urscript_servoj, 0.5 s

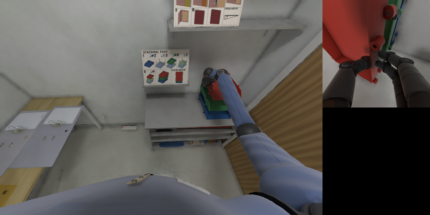R joints 44 22 -27 75 -47 -79 -43, 1055 -330 283, 52 -31 -80, -15 89 -44, 0, tips 0 -12 176, 15 14 178, -15 8 177. Torso joints 926. Base. Camera 135 5 976, 62 10 -78, 15 -99 0
servoj([0.7703, 0.3908, -0.4708, 1.3065, -0.8117, -1.3753, -0.7477])
rq_move(255)
set_thumb([0.000, -0.012, 0.176])
set_index([0.015, 0.014, 0.178])
set_middle([-0.015, 0.008, 0.177])
set_torso([0.926])
set_base([0.000, 0.000, 0.0000])

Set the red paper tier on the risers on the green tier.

servoj([0.7998, 0.4068, -0.5494, 1.2679, -0.7511, -1.3320, -0.7512])
set_thumb([0.000, 0.011, 0.165])
set_index([0.015, -0.007, 0.169])
set_middle([-0.015, -0.005, 0.171])
set_base([0.000, 0.000, 0.0003])
